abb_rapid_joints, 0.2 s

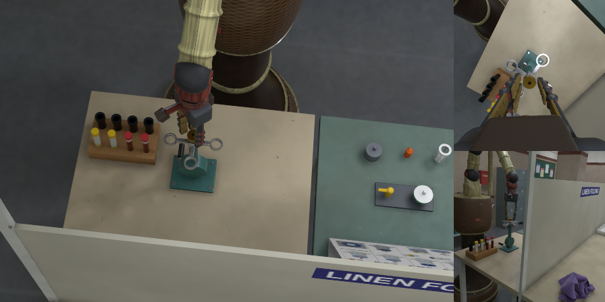R joints -14 17 36 91 0 36 -134, 569 138 251, 0 0 -100, 52 85 0, 38. Torso joints 411. Camera 1308 532 1908, -40 -16 -90, -45 89 4
MoveAbsJ [-14.3,17.1,35.6,90.5,0.0,36.4,-134.4], vmax, fine, tool0;
g_MoveTo 38.4;
Set_torso [410.6];

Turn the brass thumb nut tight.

MoveAbsJ [-14.4,17.2,35.5,90.5,0.0,36.5,-160.3], vmax, fine, tool0;
g_MoveTo 21.4;
